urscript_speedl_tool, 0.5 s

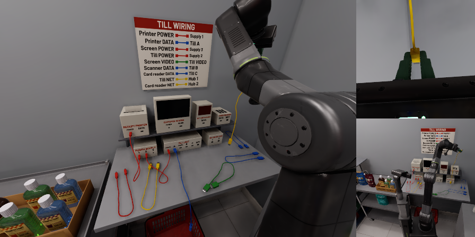R 333 -43 571, 58 47 66, -75 0 66, 15. Base. Head 60 24. Camera 1426, 0 41 91, 100 0 0

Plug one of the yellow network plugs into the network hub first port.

speedl(in_tool([0.000, 0.000, 0.000, 0.00, 0.00, 0.00]), a=5)
rq_move(255)
set_base([0.000, 0.000, 0.000])
set_head([0.00, 0.00])
